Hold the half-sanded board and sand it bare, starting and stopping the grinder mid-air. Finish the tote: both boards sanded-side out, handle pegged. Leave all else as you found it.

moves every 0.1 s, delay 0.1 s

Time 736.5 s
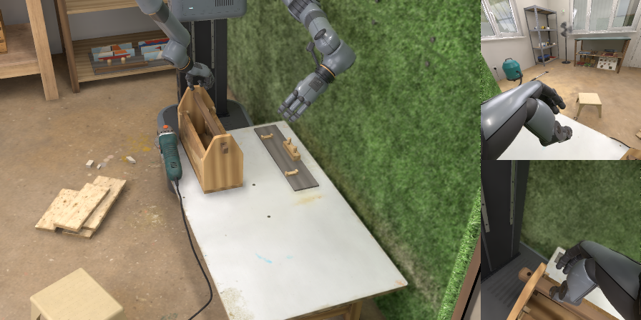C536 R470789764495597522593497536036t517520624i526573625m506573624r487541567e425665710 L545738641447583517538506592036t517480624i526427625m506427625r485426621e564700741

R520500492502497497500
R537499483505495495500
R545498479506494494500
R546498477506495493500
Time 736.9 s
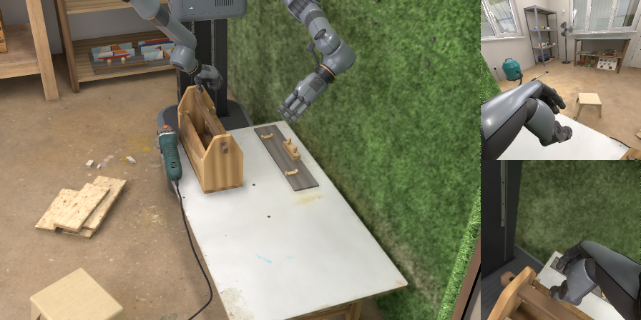C536 R481789759498596526591490541034t517521624i526572624m506572624r487541567e421669709 L545738641447583517538506592036t517480624i526427625m506427625r485426621e564700741

R546499477506495493500e478552500
R545499477505495493500e493549501 L500500501
R546498479504495494500e506543501
R548499480503496495500e519535500
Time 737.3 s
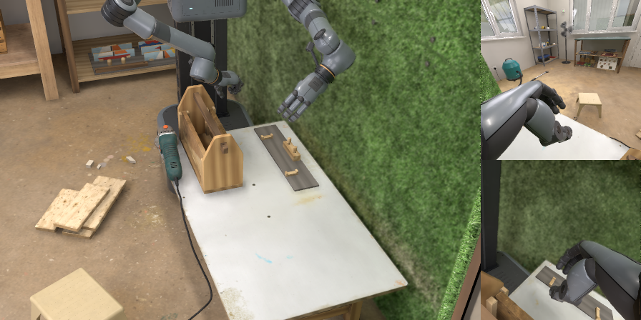C536 R501789750505594534586478547034t517521624i526572624m506572624r487541567e412690709 L544739641447583517538506592036t517480624i526427625m506427625r485426621e564700742

R548499482501497495500e528527500
R548500484500498496500e534520500
R549500485497499498500e540510500
R550501486494500499500e544502501
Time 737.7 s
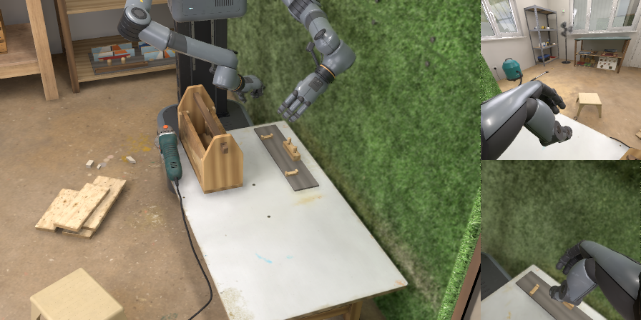C536 R522789742509593536582473550034t517521624i526572624m506572624r487541567e423702709 L544739641447583517538506592036t517480624i526427625m506427625r485426621e564700742

R550502489491502501500
R551502491488503503500
R550503493486504504500
R549504493484506504500e561470517 L500500500
